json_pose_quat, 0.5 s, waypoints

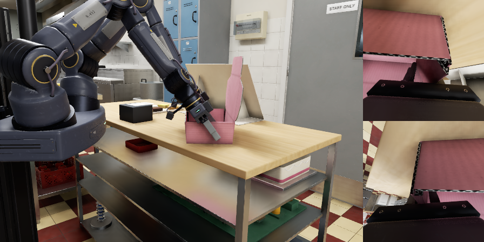R 564 -38 870, 58 -13 -80, 9 99 -10, 24. L 586 182 881, 61 -5 -79, 9 100 0, 37. Base. Camera 401 -917 1103, 5 98 -20, 100 -5 1
{"right": {"position": [0.564, -0.038, 0.870], "rotation": [0.310, 0.025, 0.948, -0.062], "gripper": 0.024}, "left": {"position": [0.586, 0.182, 0.881], "rotation": [0.324, 0.045, 0.945, -0.014], "gripper": 0.037}, "base": [0.000, 0.000, 0.000]}

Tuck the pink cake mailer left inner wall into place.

{"right": {"position": [0.565, -0.038, 0.863], "rotation": [0.320, 0.027, 0.945, -0.066]}, "left": {"position": [0.586, 0.196, 0.876], "rotation": [0.324, 0.045, 0.945, -0.007], "gripper": 0.016}}
